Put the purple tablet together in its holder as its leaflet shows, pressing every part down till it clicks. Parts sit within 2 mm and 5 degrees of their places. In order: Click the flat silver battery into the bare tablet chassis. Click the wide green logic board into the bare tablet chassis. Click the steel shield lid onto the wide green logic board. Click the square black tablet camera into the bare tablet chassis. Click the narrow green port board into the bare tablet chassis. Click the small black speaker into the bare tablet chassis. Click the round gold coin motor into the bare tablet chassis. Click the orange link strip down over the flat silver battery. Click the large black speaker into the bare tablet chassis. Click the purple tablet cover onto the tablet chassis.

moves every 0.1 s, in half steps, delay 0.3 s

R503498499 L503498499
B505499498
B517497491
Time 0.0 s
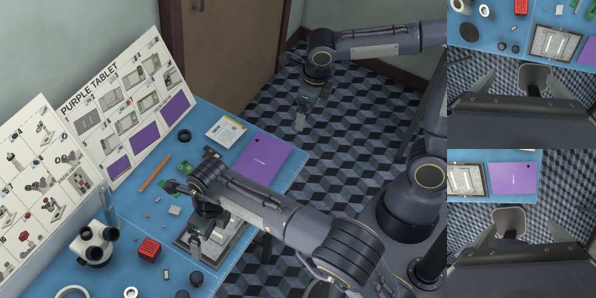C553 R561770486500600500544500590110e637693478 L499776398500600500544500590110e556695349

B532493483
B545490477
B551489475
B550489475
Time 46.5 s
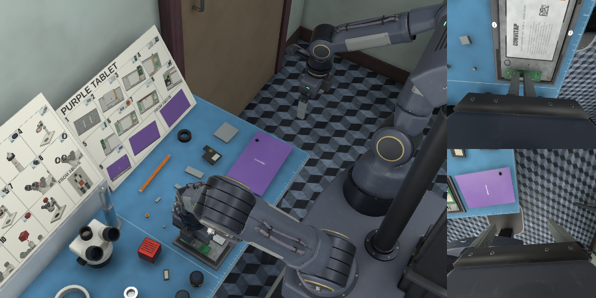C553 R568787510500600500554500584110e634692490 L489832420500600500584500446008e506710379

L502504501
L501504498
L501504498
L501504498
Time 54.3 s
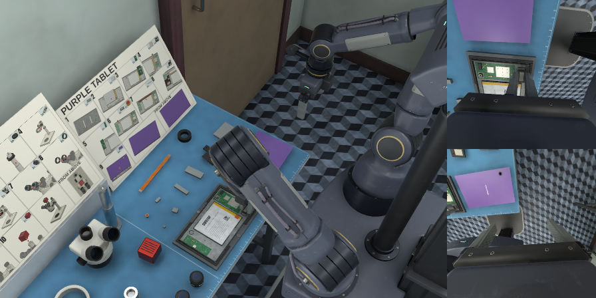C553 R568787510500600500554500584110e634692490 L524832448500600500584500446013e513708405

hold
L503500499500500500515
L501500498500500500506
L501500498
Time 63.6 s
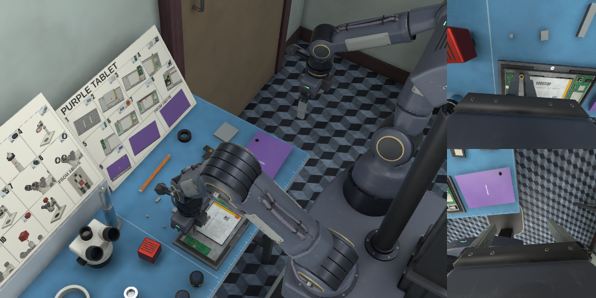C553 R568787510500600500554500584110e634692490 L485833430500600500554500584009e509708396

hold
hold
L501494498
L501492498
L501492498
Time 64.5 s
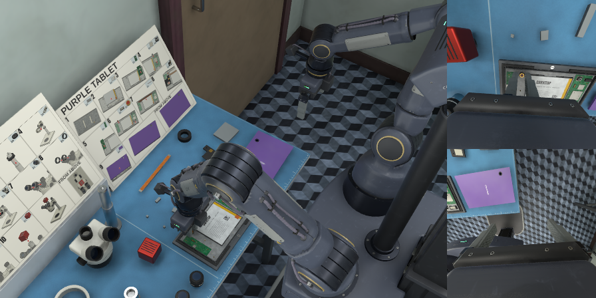C553 R568787510500600500554500584110e634692490 L485832430500600500554500584015e510708395

hold
hold
hold
L500502500
L500504500
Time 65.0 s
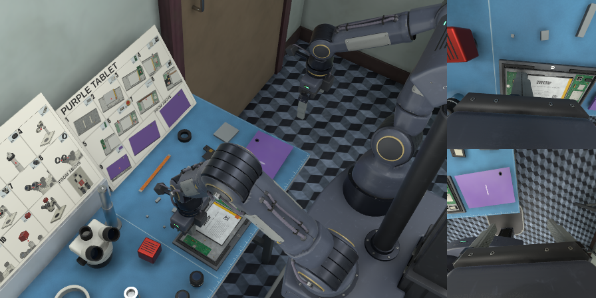C553 R568787510500600500554500584110e634692490 L485832430500600500554500584000e510708395

L501506498
L503506499
L503504499
L503504499
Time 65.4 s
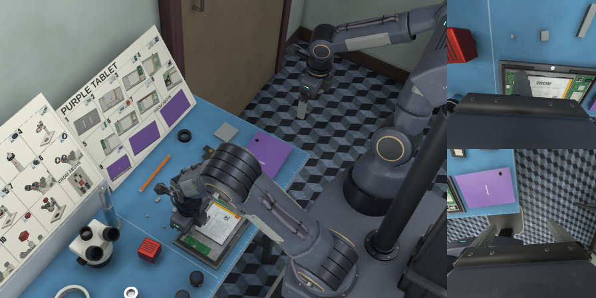C553 R568787510500600500554500584110e634692490 L485833430500600500554500584000e509708395

hold
hold
L503492499
L502478501500504500500
L494464510502518501500e506490478
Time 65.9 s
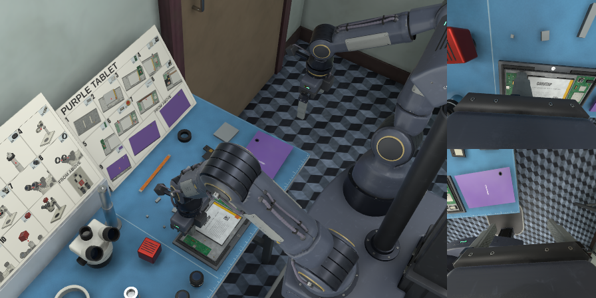C553 R568787510500600500554500584110e634692491 L485833430500600500554500584000e509709396

L485460526502534501517e500496479
L470468550500550500500
L460480572498562499500
L452490586500570500500
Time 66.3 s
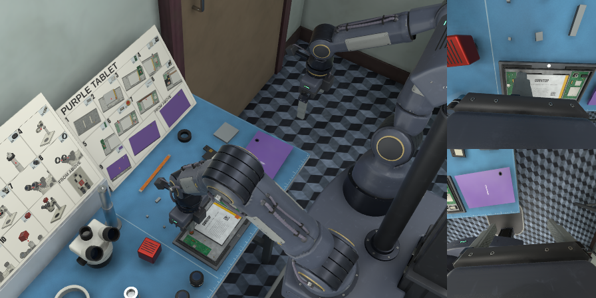C553 R568787510500600500554500584110e634692491 L484828432500600500561500579000e510707393

L450496589500572500500
L452498586500568500500
L452498586502568501500
L451500587502570501500
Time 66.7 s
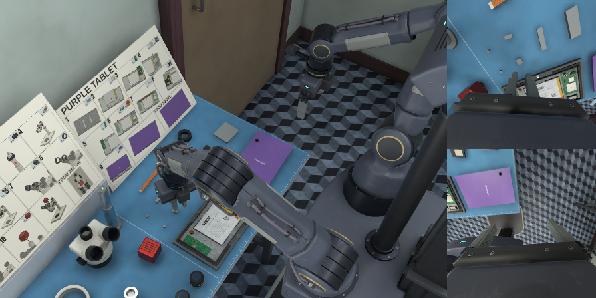C553 R568787510500600500554500584110e634692490 L474825450500600500593500537017e503715398

L451502587502570501500
L453508584502568501500
L456516574501564503500
L472528551501548503500
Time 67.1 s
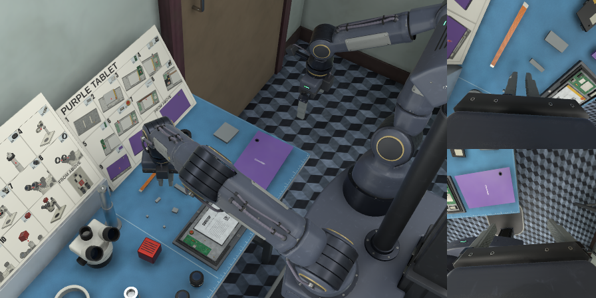C553 R568787510500600500554500584110e635692490 L465825466501600500600499493017e498724406

L486534524502532501500
L496528507502516501500
L498518499
L501508498
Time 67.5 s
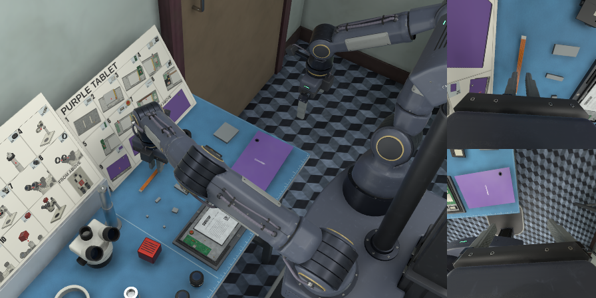C553 R568787510500600500554500584110e635692490 L457830480501600500588499452017e493741418

L501502498
hold
hold
L499498497
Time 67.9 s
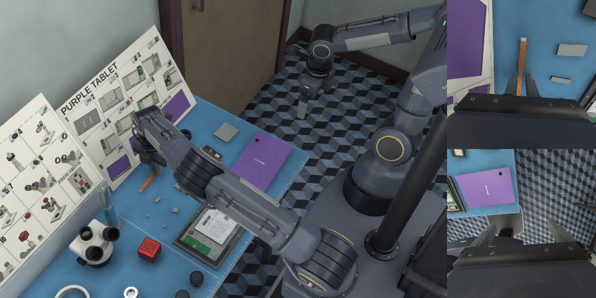C553 R568787510500600500554500584110e635692490 L457833480500600500587500450017e493743418

L495498493500502500500
L491498491
L493500492
L498504495
L500508496
L501510498
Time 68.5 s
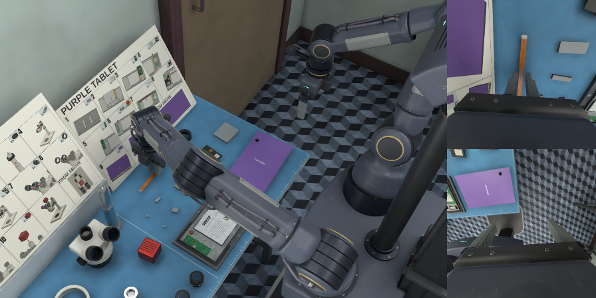C553 R568787510500600500554500584110e635692490 L455833479500600500586500449017e493743418

L501508498
L501504498
L501502498
hold
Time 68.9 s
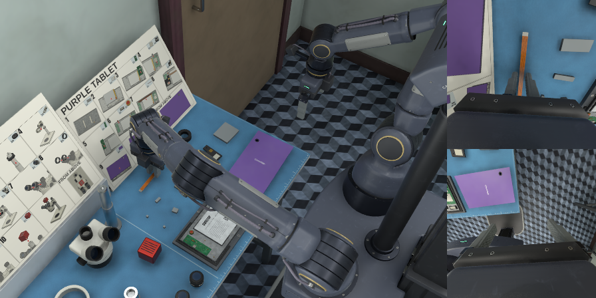C553 R568787510500600500554500584110e635692490 L455835479500600500586500449017e492744418

L501500498500500500491
hold
hold
hold
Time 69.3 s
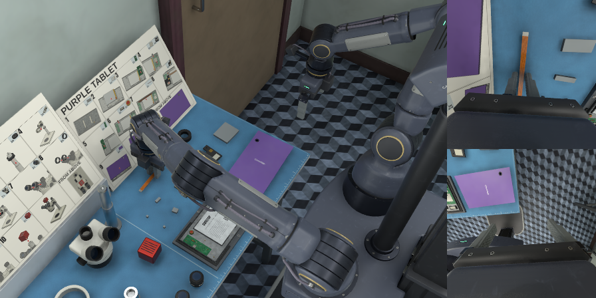C553 R568787510500600500554500584110e635692490 L455836479500600500586500449017e492745418

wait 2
L502486501
L504472497
L513456489
L525448475
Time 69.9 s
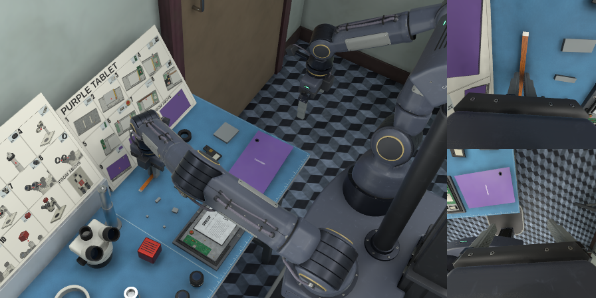C553 R568787510500600500554500584110e635692490 L455836479500600500586500449009e492745418

L550456452
L572474433500502500500
L585488417
L589496415500502500500e522436432
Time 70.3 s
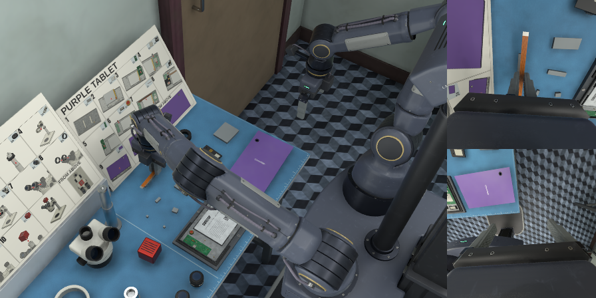C553 R568787510500600500554500584110e635692490 L458827476500600500586500449009e494734411

L589500415
L590500417498502499500
L590504417499504497500
L582510422
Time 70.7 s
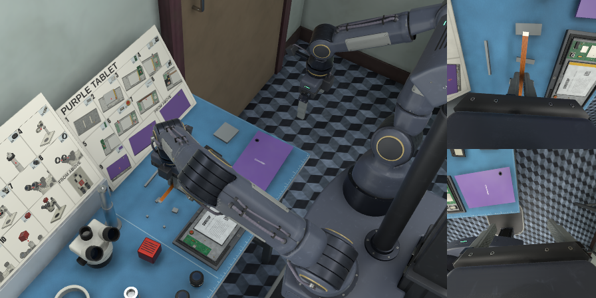C553 R568787510500600500554500584110e634692491 L476825459499600500585501448009e500718397

L559524444
L534534468
L517530486
L505516496
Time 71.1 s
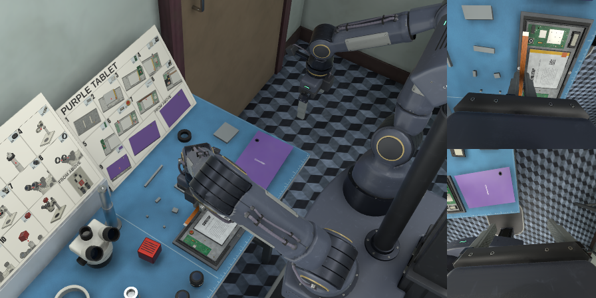C553 R568787510500600500554500584110e634692491 L494826442500600500584500446009e506710389

L501506498
hold
hold
L501502498500502500500
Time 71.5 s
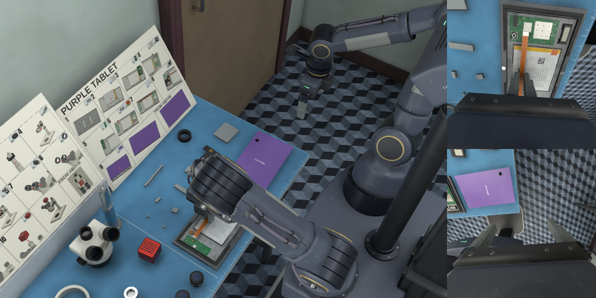C553 R568787510500600500554500584110e634692491 L497832439500600500584500446009e505712391

L501506498
L501506498
L501504498
hold
